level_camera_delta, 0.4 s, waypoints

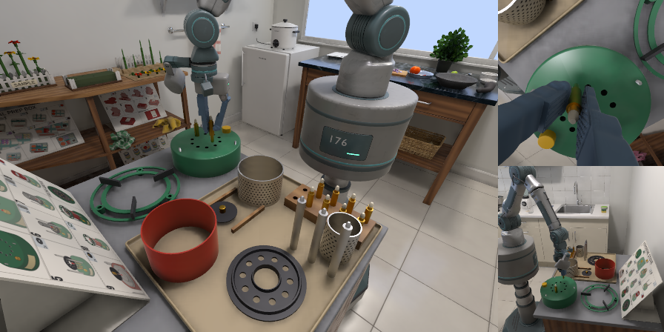R -108 314 653, 1 100 -1, -100 1 9, 13. Base. Camera 454, 1 56 83, 100 -2 0

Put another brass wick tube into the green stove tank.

R431511553501508501494 B500500500
